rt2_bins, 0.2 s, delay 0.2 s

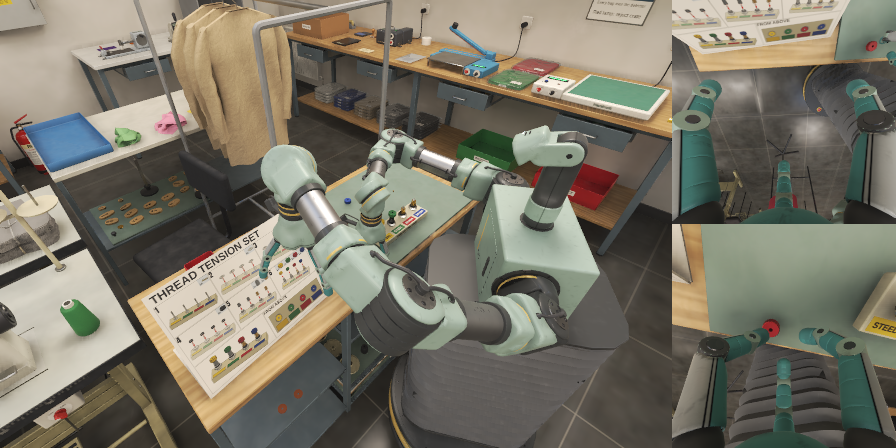R 404 -72 880, 0 0 -100, -74 -67 0, 40, tips 0 -28 146, 24 14 146, -25 14 146. L 503 216 1125, 0 0 -100, -9 -100 0, 142, tips 0 82 147, 71 -41 147, -71 -41 147. Base. Camera 306 666 1664, 20 -73 -66, -97 -24 -3

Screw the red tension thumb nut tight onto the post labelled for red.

0 128 130 122 129 128 202 183 128 128 128 128 128 128 128 128 128 128 128 128 128 128 128 0 128 128 128 128 128 128 128 128 128 128 128 128
